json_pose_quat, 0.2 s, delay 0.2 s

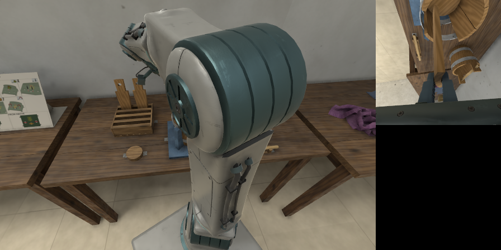R 406 -151 369, -10 -65 -75, 94 -30 13, 11. Base. Camera -7 108 677, 60 -36 -71, -52 -85 0
{"arm": {"position": [0.406, -0.151, 0.369], "rotation": [0.253, 0.770, 0.533, -0.243], "gripper": 0.011}, "base": [0.000, 0.000, 0.000]}

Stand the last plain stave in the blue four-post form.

{"arm": {"position": [0.380, -0.166, 0.365], "rotation": [0.233, 0.798, 0.492, -0.257], "gripper": 0.000}}
